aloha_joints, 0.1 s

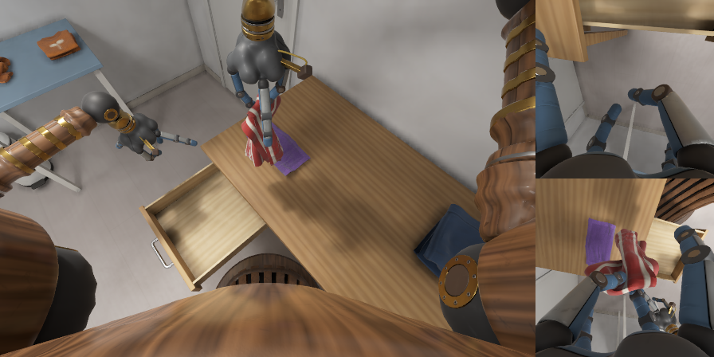R joints 26 102 -85 116 103 -89 -9, 531 21 1159, -1 0 -100, -16 99 0, 0, tips 0 -9 179, 116 0 177, 1 10 179, -116 0 177. L joints 82 70 -104 115 61 -73 37, 602 421 869, 24 -7 -97, -97 -1 -24, 24, tips 0 22 179, 146 0 158, 0 -22 179, -146 0 157. Torso joints 368. Base. Head 0 63. Camera 100 3 1592, 45 0 -89, 0 -100 0
[1.438, 1.225, -1.808, 2.014, 1.063, -1.279, 0.649, 0.13, 0.000, 0.022, 0.179, 0.146, 0.000, 0.158, 0.000, -0.022, 0.179, -0.146, 0.000, 0.157, 0.453, 1.773, -1.484, 2.027, 1.793, -1.555, -0.151, 0.00, 0.000, -0.009, 0.179, 0.116, 0.000, 0.177, 0.001, 0.010, 0.179, -0.116, 0.000, 0.177, 0.368, 0.000, 0.000, 0.000, 0.002, 1.100]

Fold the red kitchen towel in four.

[1.439, 1.225, -1.808, 2.014, 1.063, -1.279, 0.649, 0.12, 0.000, 0.022, 0.179, 0.146, 0.000, 0.158, 0.000, -0.023, 0.179, -0.146, 0.000, 0.158, 0.464, 1.775, -1.484, 2.029, 1.787, -1.565, -0.239, 0.00, 0.000, 0.026, 0.150, 0.115, 0.000, 0.177, 0.000, -0.039, 0.133, -0.116, 0.000, 0.177, 0.368, 0.000, 0.000, 0.000, 0.004, 1.099]
